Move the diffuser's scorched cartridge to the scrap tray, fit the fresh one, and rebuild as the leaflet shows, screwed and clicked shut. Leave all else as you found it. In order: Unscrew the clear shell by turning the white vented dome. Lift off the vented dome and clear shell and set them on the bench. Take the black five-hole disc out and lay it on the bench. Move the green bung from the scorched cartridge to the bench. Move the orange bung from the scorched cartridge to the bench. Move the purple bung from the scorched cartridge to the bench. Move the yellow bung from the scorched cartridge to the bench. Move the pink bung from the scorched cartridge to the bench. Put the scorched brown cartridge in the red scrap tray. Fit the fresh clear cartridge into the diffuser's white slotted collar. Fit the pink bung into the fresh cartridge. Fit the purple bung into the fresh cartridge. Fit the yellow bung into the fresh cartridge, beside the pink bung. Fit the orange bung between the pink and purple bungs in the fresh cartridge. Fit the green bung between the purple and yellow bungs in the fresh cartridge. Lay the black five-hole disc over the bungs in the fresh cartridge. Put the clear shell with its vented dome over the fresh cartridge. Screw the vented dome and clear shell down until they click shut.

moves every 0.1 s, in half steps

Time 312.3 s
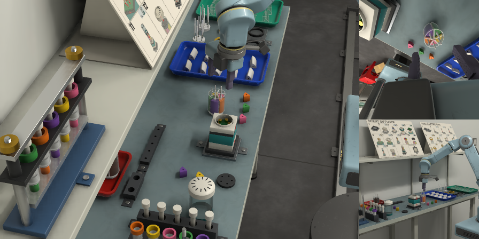C539 R531724559497600499442499582062e597635590

R511516515
hold
hold
hold
hold
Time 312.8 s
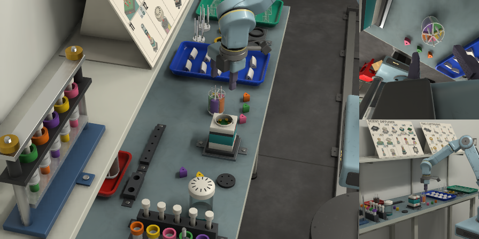C539 R533726561500600499441500581062e597635591

R487518493502506500500
R477540488502512500500
R477556490
R486560497500504500496
R490556503
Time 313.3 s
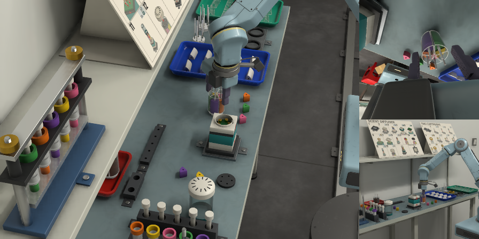C539 R528738559500600500446500584058e588640590

R492544507
R496522504
R498506502
hold
R500500500500500500481
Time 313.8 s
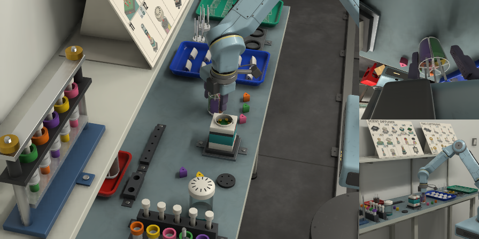C539 R527742560500600500446500584058e585643591

hold
hold
hold
hold
hold
R500500500500500500490
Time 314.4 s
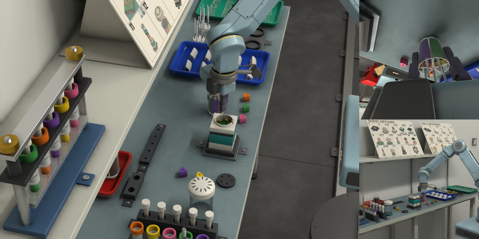C539 R527743560500600500446500584044e585643591

hold
hold
hold
R498474500500502500500e510492505
R498444496500508500500e524482500
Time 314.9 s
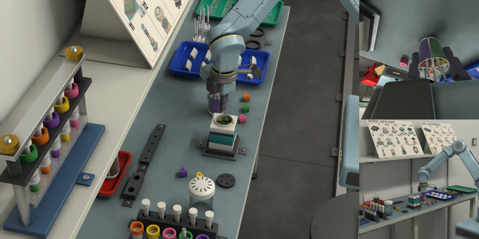C539 R527741560500600500447500585044e586642591

R496424480500526500500
R495418456500542500500
R493424434500550500500
R494432418500552500500
R493442408500552498500
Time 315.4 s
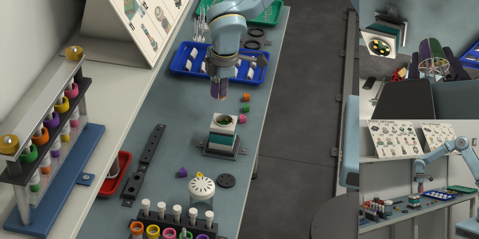C539 R526722549499600500476499597044e592636581

R494450404500552498500
R494470404500550500500
R495492414500544500500
R495514442500530500500
R498526472500516500500
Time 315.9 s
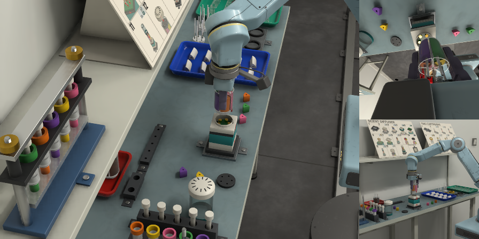C539 R525715524500600501522499597044e588638567

R499518492
hold
hold
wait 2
R502504500498496500500e497502508
R504510498e497502508
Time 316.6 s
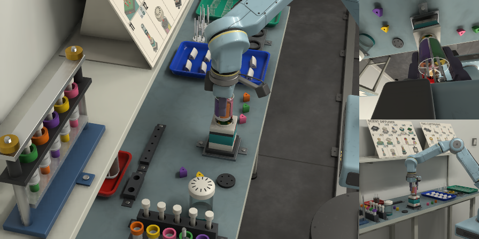C539 R524717523500600501524499597044e587639567

R504512498500496500500e496502504
R504512496500498500500
R500514500
R500514500
R500510500
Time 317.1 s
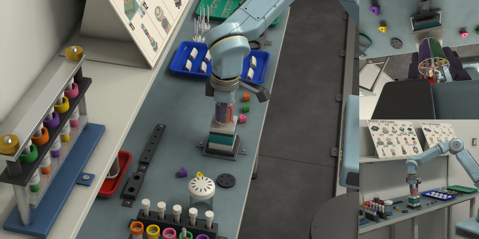C539 R525721523500600500522500597044e586640568

hold
hold
R500502500500500500514
hold
hold
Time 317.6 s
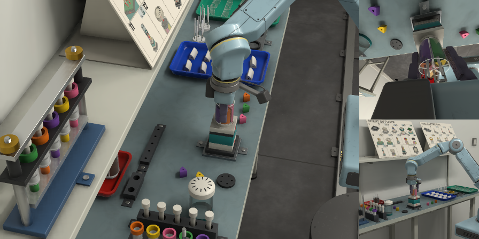C539 R525721523500600500522500597055e586640568

hold
hold
R500498496
R497494490
R497478490
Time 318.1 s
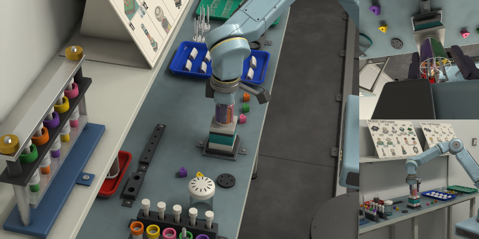C539 R525721522500600500522500597058e586640567

R498458496
R500438500
R500428502
R507420517
R515418537
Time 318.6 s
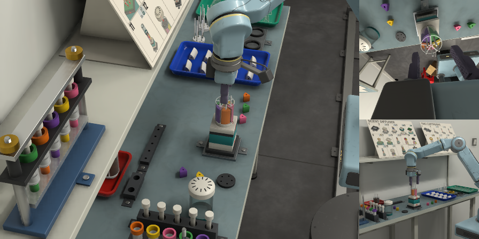C539 R525704523500600500522500597058e591636567

R527460564500502500500
R535512588500502500466
R535558588500502500500
R530584574500502500500
R525600560
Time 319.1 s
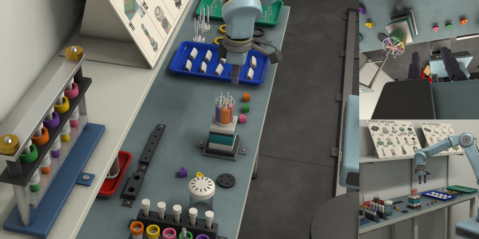C539 R533710542499600500524500597034e602630575

R522606554500502500500e484510527
R517610539
R510610523500502500500
R505592510
R502568504
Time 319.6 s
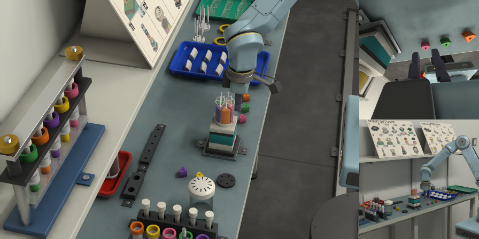C539 R537738552500600499525501597024e593635580

R502536500
hold
hold
hold
hold
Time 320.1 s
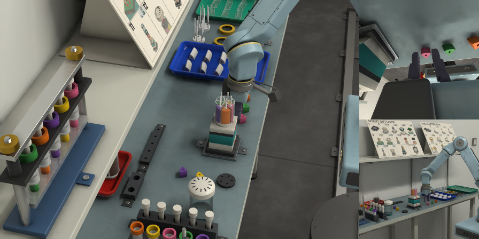C539 R537742552499600500525500597024e591637580

R502506502502506498500
R504514502502510498500
R504516502
R502510502
R502506502
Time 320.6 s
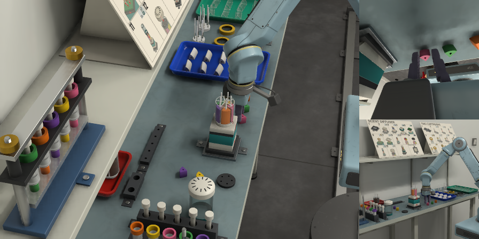C539 R538745552500600500529500596024e590638579

hold
hold
R500500500500500500495
hold
hold
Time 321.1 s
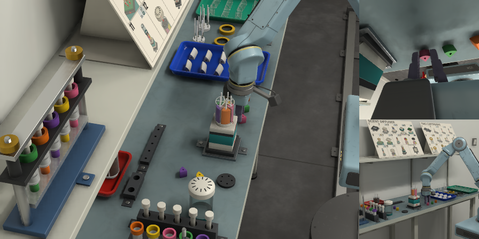C539 R538745552500600501529499596021e590638579

R500500500500500500496
hold
hold
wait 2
R500468498500490500500
R500436494500476500500
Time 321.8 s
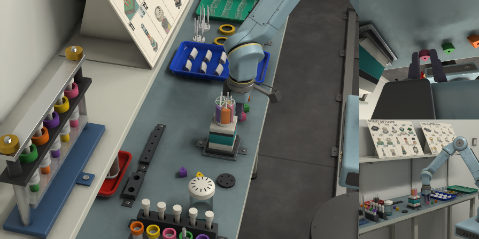C539 R538741552500600501524499597020e591637579

R505424488500446500500
R507434483500418500500
R509438483500404500500e530486522
R513436483500402500500
R513440483500404500500
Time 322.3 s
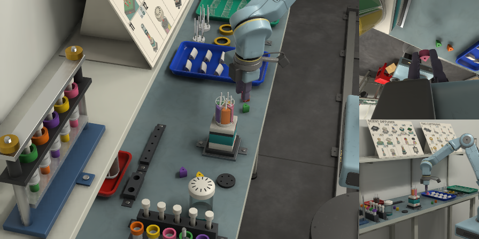C539 R541723548500600501448499586020e601632583

R510442479498402500500
R506446479498402498500
R502448478500400500500
R500452474500398500500
R494456470500398500500e485508515
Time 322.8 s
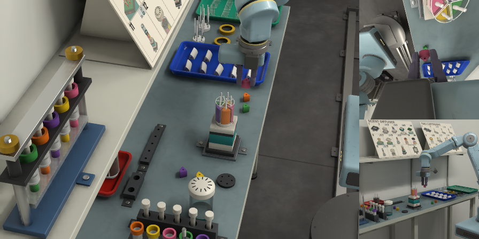C539 R542708541500600501400500509020e604630585

R488460471500398500500e475514518
R484462473500398500500
R480466473500398500500
R474474474500398500500
R468486472500394500500e439542517
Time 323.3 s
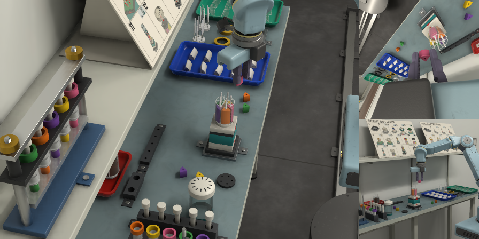C539 R536699534500600501436501423020e596635588

R470500474500406500500e430554526
R473518482498430500500e443546516
R483522487500458500500e466526505
R493514492500482500500e484510499
hold
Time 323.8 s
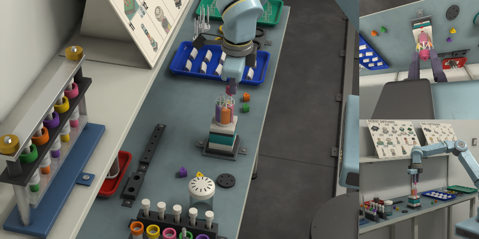C539 R531703530500600501477501403020e584644592

hold
R500500502500500500500
R500500500
hold
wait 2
R502504500500496500500
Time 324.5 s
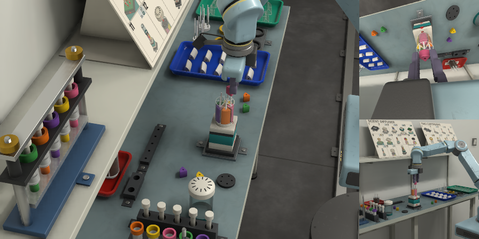C539 R531703530500600501477500403020e584644592

R504508498498494500500
R504510498498494500500
R502514498
R500522498
R500526500
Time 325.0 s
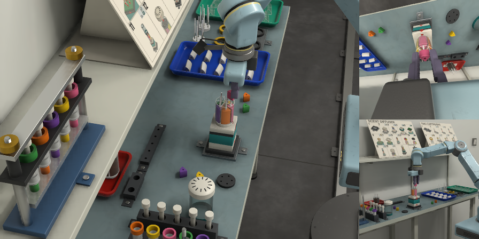C539 R532706529500600500480500402020e583645593

R500528500
R500528500
R500518500
hold
hold
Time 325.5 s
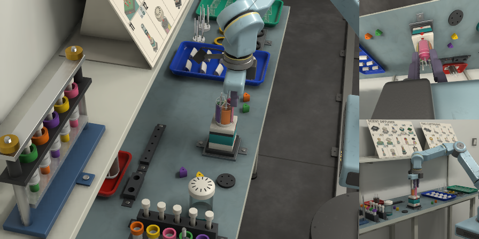C539 R532711530500600500480500402020e581647593

hold
hold
R500500500500500500510
R500500500500500500504
R500492500
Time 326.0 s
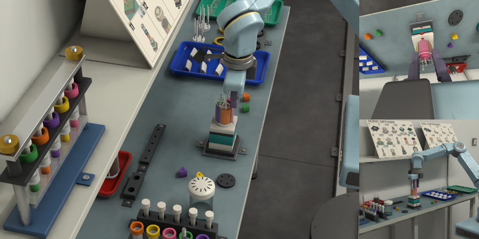C539 R532711530500600500480500402025e581647593

R502476502
R501462492500516498500
R496456468500548498500
R490470445502574500500
R487498437502584500500e495494430
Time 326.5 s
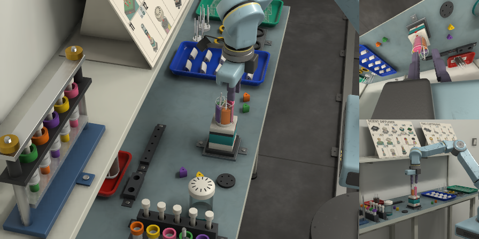C539 R531703525500600499458500409024e583643586

R485520435500590500500
R483532435500592500500
R481540437500592500500
R477544442500592500500
R476544446500594500500
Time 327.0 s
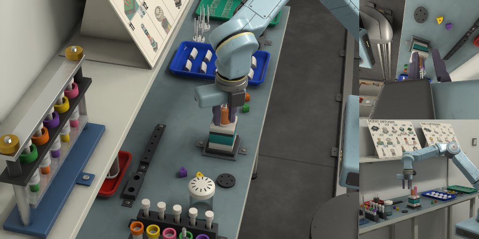C539 R526711507500600500402500480024e577647569

R470546450500598500500e470536448
R464548457500600500500e468540452
R459548467500602498500
R454548476500604500500
R445550490502604500500
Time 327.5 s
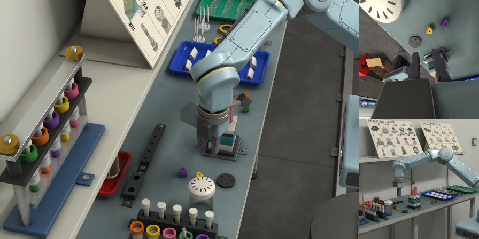C539 R516724496500600500427501568024e570658555

R438548505502604500500
R437548519500606500500e471546482
R438546527500604500500e469548492
R446548528500588500500
R465550519500560500500
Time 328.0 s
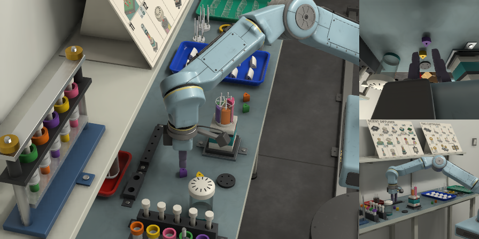C539 R500737500501600500512500599024e562670550

R483538511500532500500
R494518504
hold
R500500500
hold
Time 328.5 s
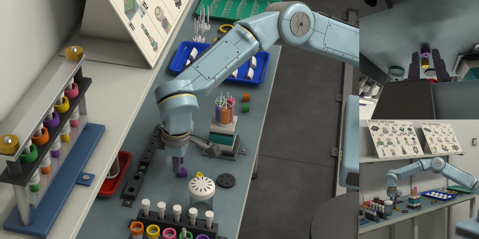C539 R497742502501600500526500597024e560673550

R500500500
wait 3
R502508500500504502500
R504514502500506502500
R504514504
R502510502500502500500
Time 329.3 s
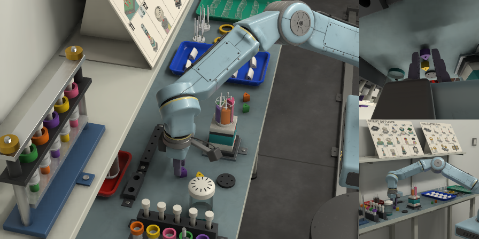C539 R498744502500600500528500596024e561672550

hold
R500504500
R500500500500500500494
R500500500
hold
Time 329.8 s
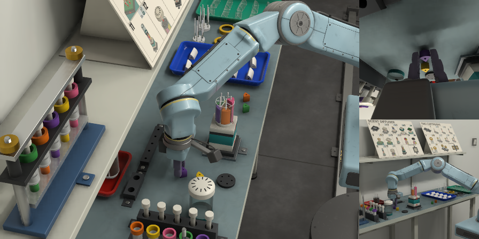C539 R498745502500600500529500596021e560673550

R500500500500500500496
hold
hold
R504474498
R512446495500496500500
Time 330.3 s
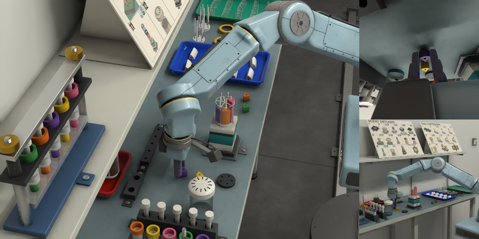C539 R498743502500600500529500596020e561672550

R539430481500484500500
R562430469500474500500
R566416477500468500500
R558406493502466500500
R541400515502466498500
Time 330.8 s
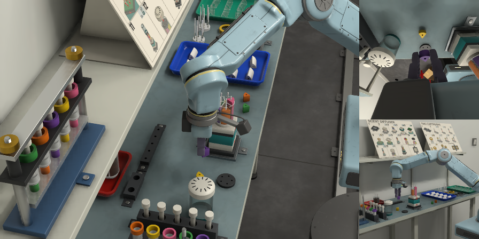C539 R512722498499600500506500600020e572656551

R529398532500466498500e535452533
R522404554500464500500e536454547
R522422571500462500500
R525452586500464500500
R523484594500468500500
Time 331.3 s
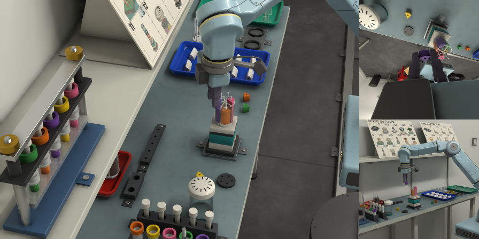C539 R519700513499600500472500596020e583643564

R518508573500478500500
R511520541500488498500
R505516516
R500504506
hold
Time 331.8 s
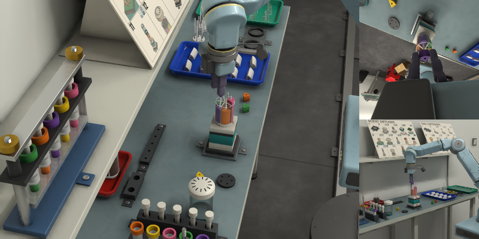C539 R522702524500600500462500592020e587639572

hold
hold
R500504498500494502500
R498510498502490502500
R498512500
R498514500500498500500
